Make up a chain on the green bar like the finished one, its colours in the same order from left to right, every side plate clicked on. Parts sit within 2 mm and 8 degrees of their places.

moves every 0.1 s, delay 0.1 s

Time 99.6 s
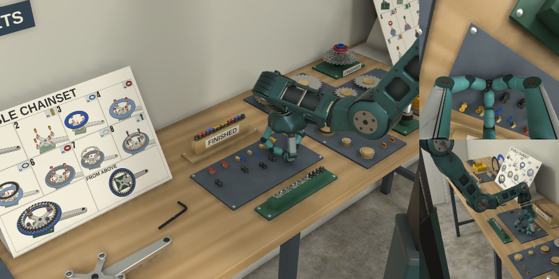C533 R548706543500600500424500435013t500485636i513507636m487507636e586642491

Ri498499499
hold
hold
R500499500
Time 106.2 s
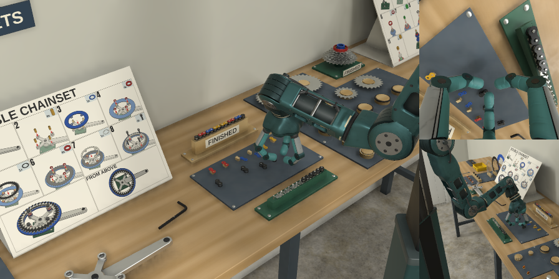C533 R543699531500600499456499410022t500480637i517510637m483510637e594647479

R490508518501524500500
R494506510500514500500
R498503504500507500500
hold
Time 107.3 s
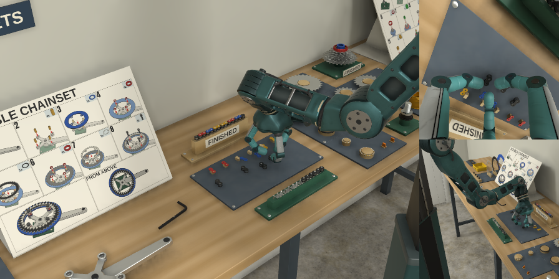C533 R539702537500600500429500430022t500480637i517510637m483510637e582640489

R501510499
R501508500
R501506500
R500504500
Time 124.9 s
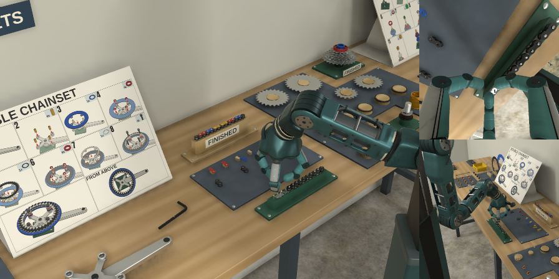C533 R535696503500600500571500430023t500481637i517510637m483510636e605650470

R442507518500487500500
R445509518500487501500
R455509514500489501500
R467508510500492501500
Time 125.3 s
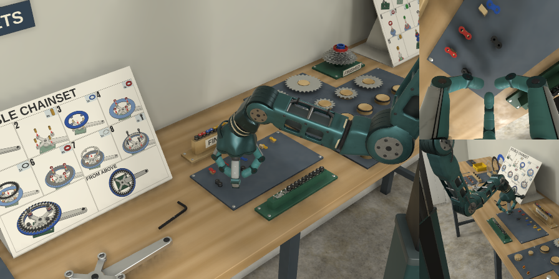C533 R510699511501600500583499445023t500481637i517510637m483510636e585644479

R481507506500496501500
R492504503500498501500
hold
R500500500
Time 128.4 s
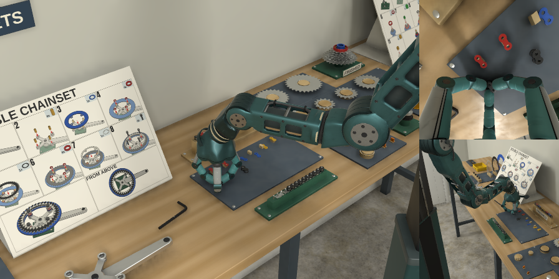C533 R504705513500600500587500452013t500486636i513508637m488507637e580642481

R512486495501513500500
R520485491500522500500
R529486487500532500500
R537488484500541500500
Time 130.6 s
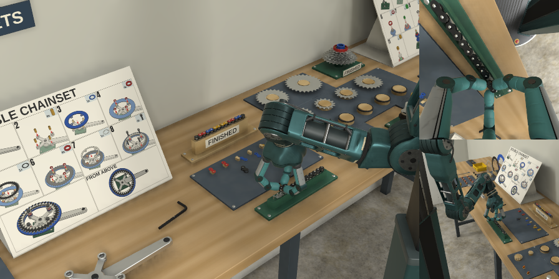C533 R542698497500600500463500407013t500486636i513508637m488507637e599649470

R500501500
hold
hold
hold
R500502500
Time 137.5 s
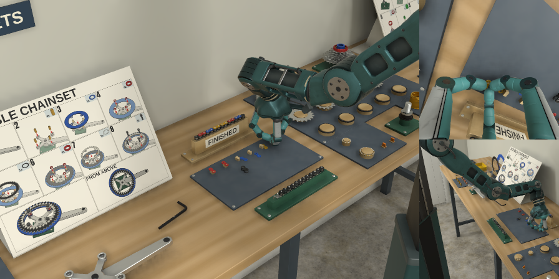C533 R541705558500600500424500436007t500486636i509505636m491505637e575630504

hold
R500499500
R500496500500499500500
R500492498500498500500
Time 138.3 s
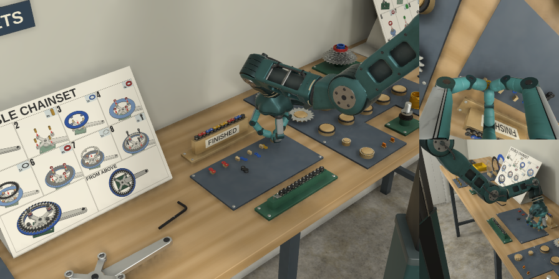C533 R541700555500600500430500429007t500486636i509505636m491505636e578635499

R513491454500461500500
R515494445500454500500
R516496440500450500500
R516498439499449500500
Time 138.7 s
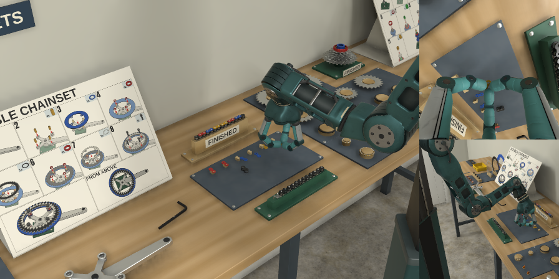C533 R548697533500600501486501401007t500486636i509505636m491505636e602649476

R515500443499452500500
R512501452499459500500
R509502462499468501500
R505503475499478501500
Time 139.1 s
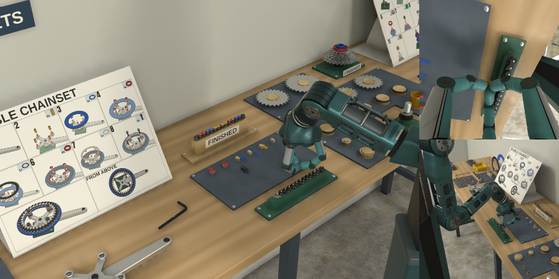C533 R554696511501600501549500413007t500486636i509505636m491505636e621651464

R503502486499488500500
R501501494499495500500
hold
R500501500
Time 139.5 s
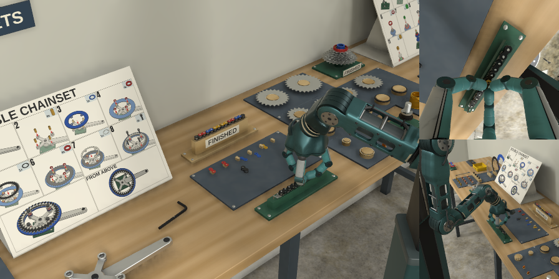C533 R555697505500600500563500422007t500486636i509505636m491505636e624650463

R500501500500500500500
hold
hold
R500501500
R500502500500499500500
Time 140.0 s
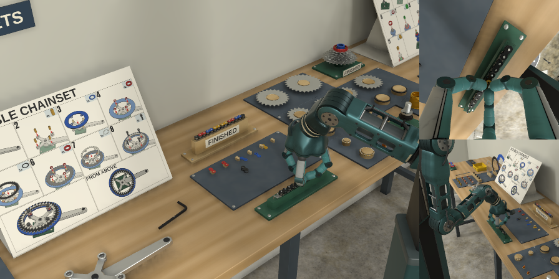C533 R555697505500600500563500422007t500486636i509505636m491505636e624650462

R500503499
hold
R501501500
hold
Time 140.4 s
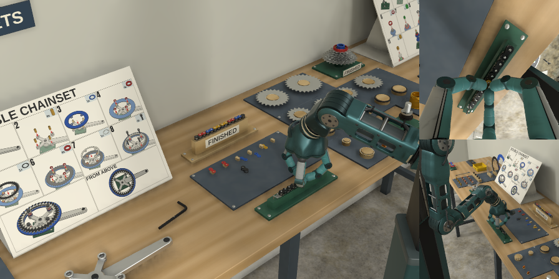C533 R555698505500600500564500423007t500486636i509505636m491505636e625650462

R500501501
hold
hold
R499501499
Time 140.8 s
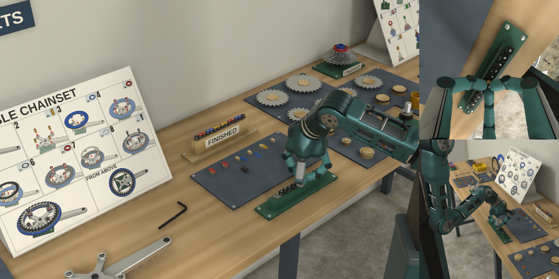C533 R555698505500600500564500423007t500486636i509505636m491505636e625650462

R500501499
R500500500
hold
hold
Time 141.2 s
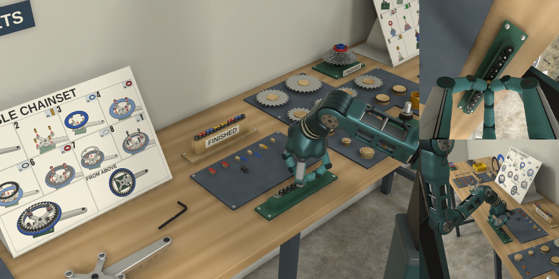C533 R555698505500600500564500423007t500487636i509505636m491505636e625650462

hold
Rt500501500i500499500m500499500
Rt500501500
Rt500499500i501501500m499501500
Rt500498500i502501500m498501500
Rt500497500i503502500m497502500
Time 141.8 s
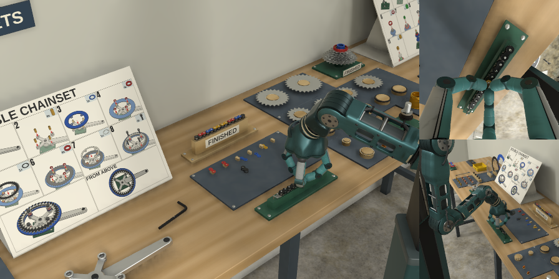C533 R555698505500600500564500423008t500486636i510506636m490506636e625650462

Rt500496500i503502500m497502500
Rt500495500i506503500m494504500
hold
Rt500498500
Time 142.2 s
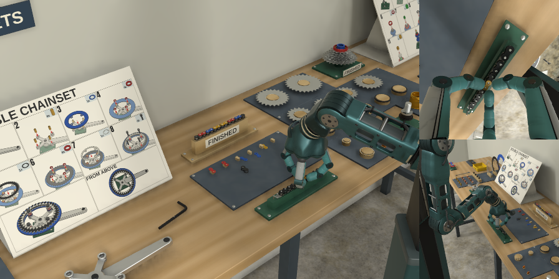C533 R555698505500600500564500423020t500481636i515509636m485509636e625650462

hold
hold
R500498500
R500495500
R500492500
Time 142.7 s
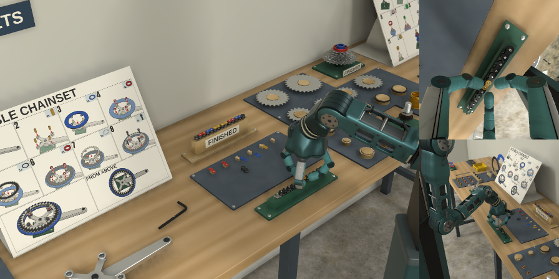C533 R555698505500600500564500423023t500480636i517510636m483510636e624650462

R500492500
R500494500
hold
R500499500
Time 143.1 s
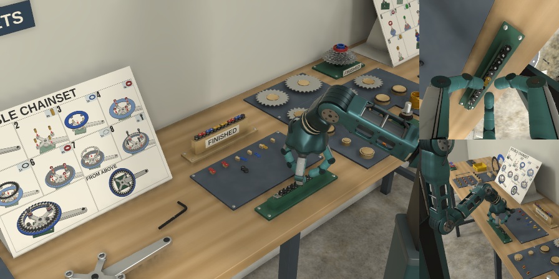C533 R555695505500600500564500423023t500480636i517510636m483510636e624650463

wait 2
R500499500
Re499505500
Re498509501
Re497512501
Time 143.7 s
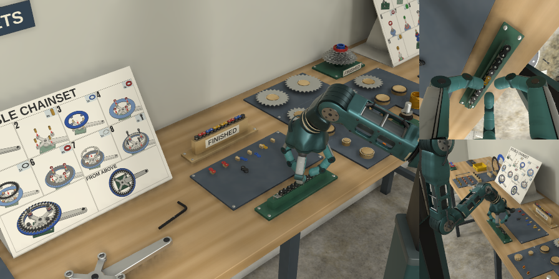C533 R555695505500600500564500423023t500480636i517510636m483510636e624652463

Re497513502
Re495516502
Re494519503
Re493521504
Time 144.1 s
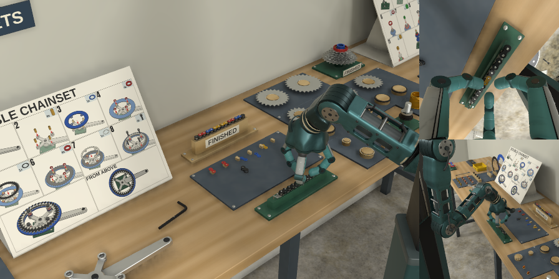C533 R555694505500600500564500423023t500480636i517510636m483510636e622659464

Re492521504
Re491521505
Re490521505
Re489521505
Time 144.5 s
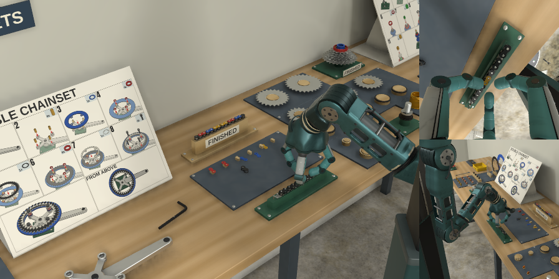C533 R555694505500600500564500423023t500480636i517510636m483510636e619666465

Re489519505
Re491516505
Re492513504
R500501500e494510503
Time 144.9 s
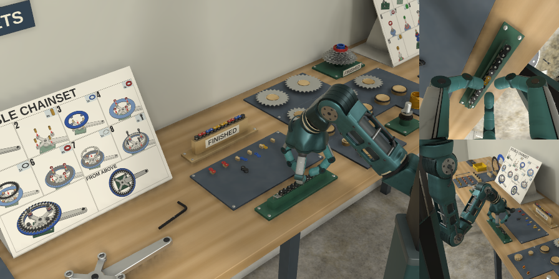C533 R555694505500600500564500423023t500480636i517510636m483510636e615674467

Re496507502
hold
hold
hold
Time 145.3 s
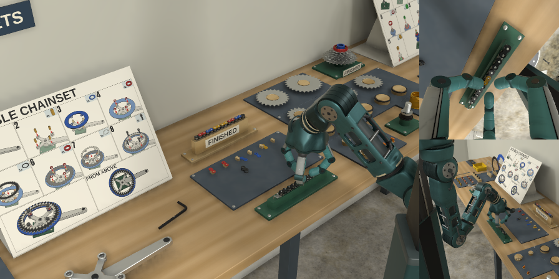C533 R555694505500600500564500423023t500480636i517510636m483510636e613677468

hold
R498500501500502500500
R494500503500505500500
R485500505500512500500
R475501509500520500500
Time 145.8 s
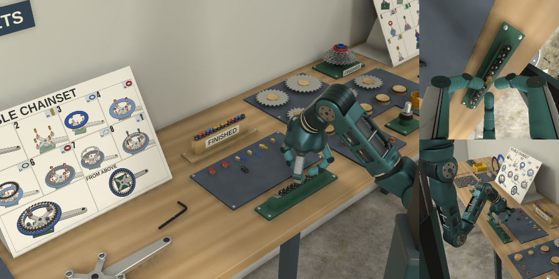C533 R554694506500600500561500421023t500480636i517510636m483510636e612677469

R462501513500531500500
R451501517500539500500
R444502519500544500500
R442503520500546500500
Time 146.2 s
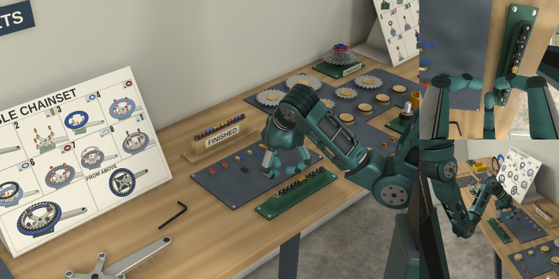C533 R536695512500600499515499401023t500480636i517510636m483510636e587671477

R446505519501544500500
R451506517501539500500
R457507515500534501500
R465506513500530501500
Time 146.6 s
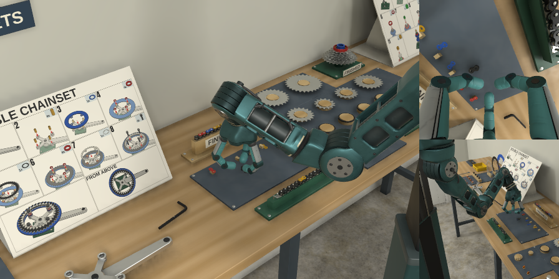C533 R515697519501600500460500408023t500480636i517510636m483510636e568660483

R471507511500527500500
R477506509500521500500
R484505506500514500500
R492504503500508500500
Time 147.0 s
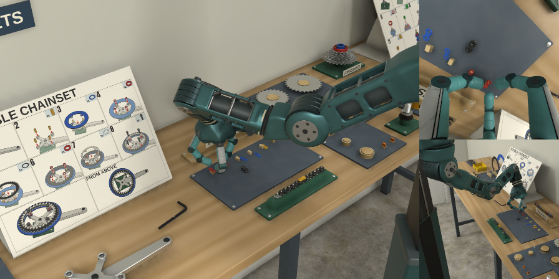C533 R501699524500600500426500433023t500480636i517510636m483510636e549639490

hold
R500501500
R500500500500500501500
hold
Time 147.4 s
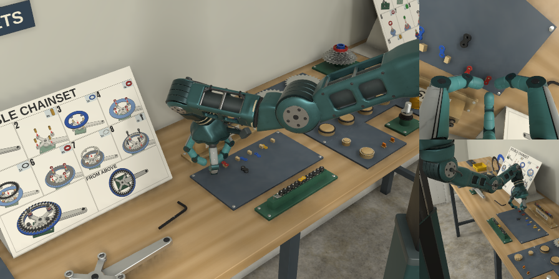C533 R500700524501600500423500436023t500480636i517510636m483510636e548637491

hold
hold
R500504500
R500508500500499500500
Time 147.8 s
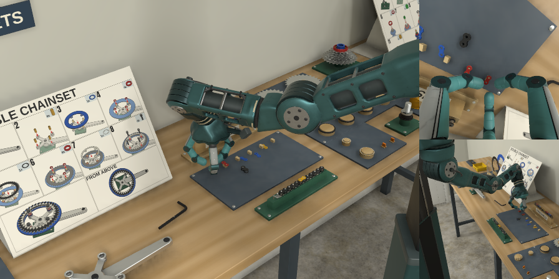C533 R500700524500600500423500436023t500480636i517510636m483510636e548638491

R500509501
R500509501
R500506500
R500504500
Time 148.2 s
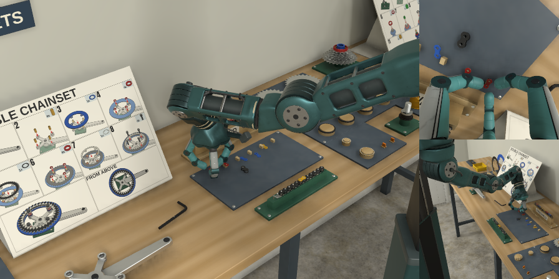C533 R500704524500600500424500436023t500480636i517510636m483510636e548637491

hold
hold
hold
Rt500505500i496498500m504498500
hold
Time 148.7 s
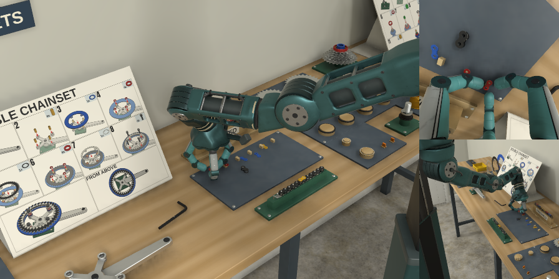C533 R499705524500600500424500436023t500480636i517510636m483510636e547637491

Rt500505500i496498500m504498500
Rt500504500i496497500m504497500
Rt500504500i496497500m504497500
Rt500504500i496497500m504497500
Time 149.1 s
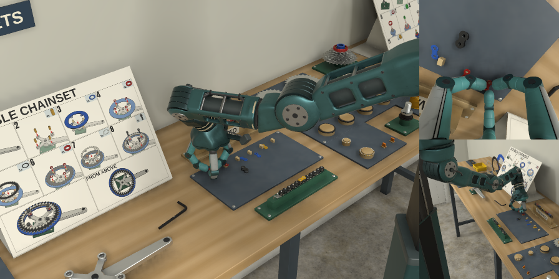C533 R499705524500600500424500436013t500486636i513507637m487507637e547637491

Rt500499500i499500500m505497500
Rt500500499i498499498m501499498
hold
Rm500500498
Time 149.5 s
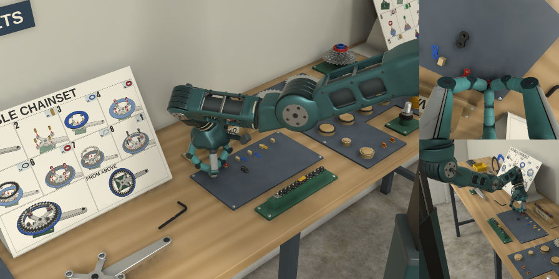C533 R499705524500600500424500436007t500487636i510506636m491505636e547637491

Ri499499499
hold
hold
R500498500
R501496500
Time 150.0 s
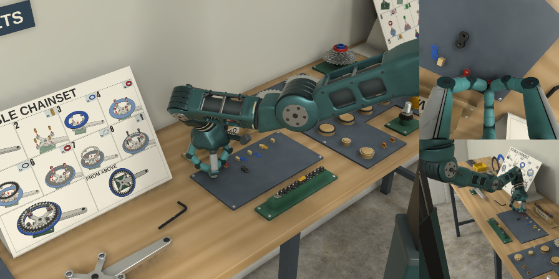C533 R500705524500600500424500436008t500487636i510506636m490506636e548637491

R502493500500498500500
R505490499500496500500i500499499m499500500
R513489496500490500500
R522490494500483500500
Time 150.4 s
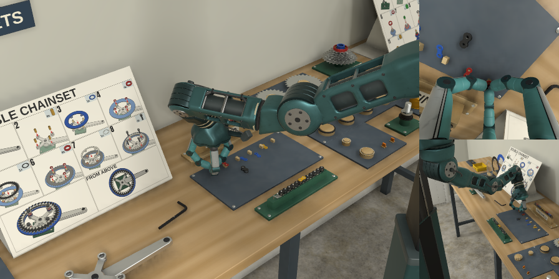C533 R500702524500600500425500433008t500487636i510506636m490506636e549640491

R531491492500477500500
R537492490500474500500i500499500m500499500
R542494488500470499500i499499500
R547496487500465499500i500498500
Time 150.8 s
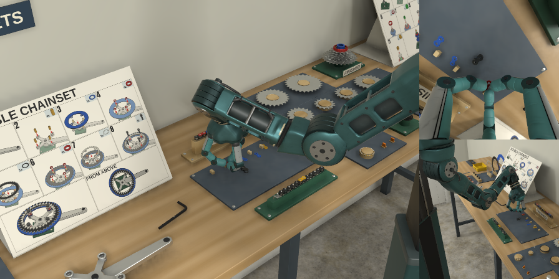C533 R515697521499600500454499411008t500487636i510506636m490506636e569661483

R552497487500462500500i500499500
R557498486500458500500
R561498485500455500500
R558499485501457500500
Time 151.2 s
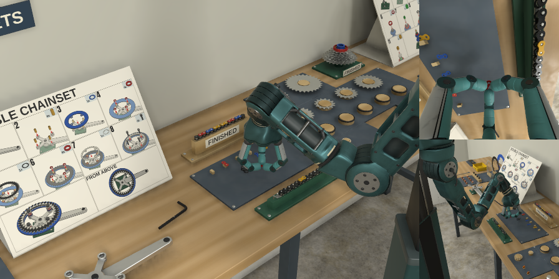C533 R534696516500600499502499400008t500487636i510506636m490506636e588671478

R550500487501463500500i500499500m501499499
R537501490500472499500
R526502493500480499500
R514502497500488500500
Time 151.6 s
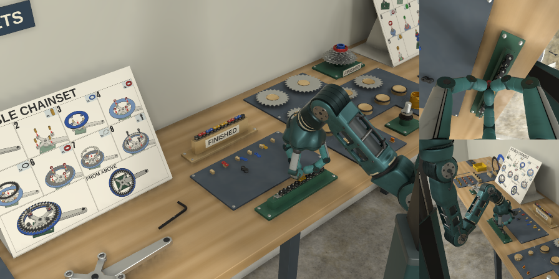C533 R556696510500600500554500416008t500487636i510506636m490506636e612677469

R507502499499495500500
hold
hold
hold
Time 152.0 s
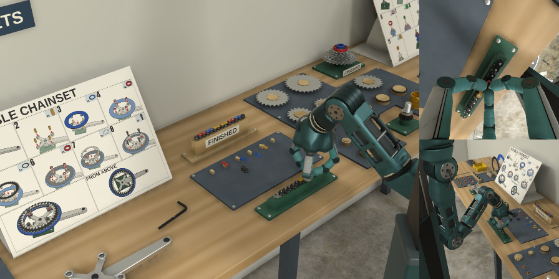C533 R560697509500600500563500422008t500487636i510506636m490506636e617677466

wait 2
R500501500
R500502500
R500502500
R500502499500499500500
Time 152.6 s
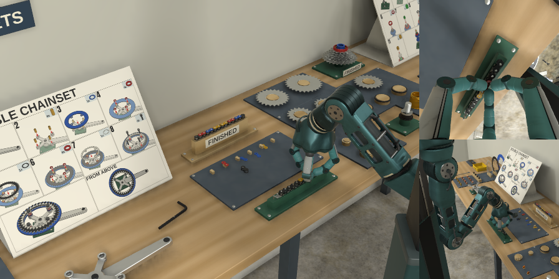C533 R560698510500600500563500422008t500487636i510506636m490506636e617677466

R501502499
R501501501
hold
R499501501
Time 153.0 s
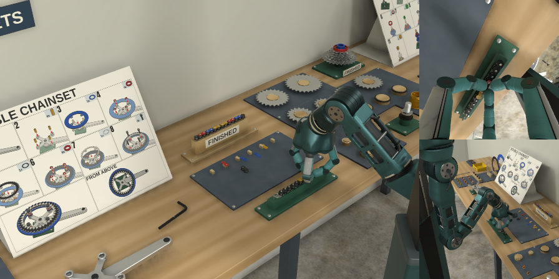C533 R560698510500600500564500423008t500487636i510506636m490506636e617677466

hold
R499500499
R500500499
hold
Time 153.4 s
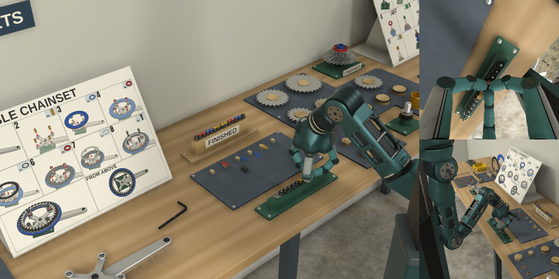C533 R560698509500600500564500423008t500487636i510506636m490506636e617677466

hold
hold
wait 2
Rm500499500
Rt500499500i501500500m499501500
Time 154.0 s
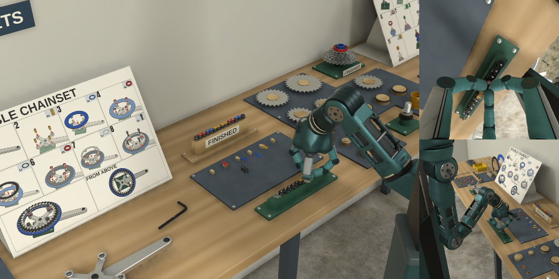C533 R560698510500600500564500423008t500487636i510506636m490506636e617677466

Rt500498500i502501500m498501500
Rt500497500i503502500m497502500
Rt500495500i505503500m495503500
Rt500495500i505503500m495503500
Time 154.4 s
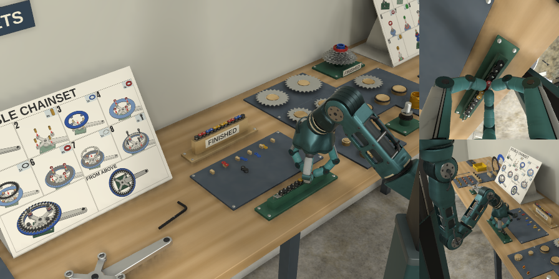C533 R560698510500600500564500423014t500484636i513507636m487507636e617677466

hold
Rt500498501
hold
hold
R500498500
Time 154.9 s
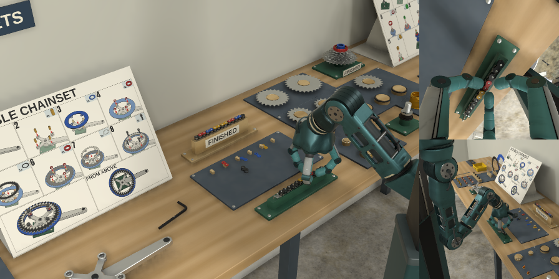C533 R560698510500600500564500423022t500480637i516509636m483510636e617677466

R500496500
R500493500
R500492500
R500493500
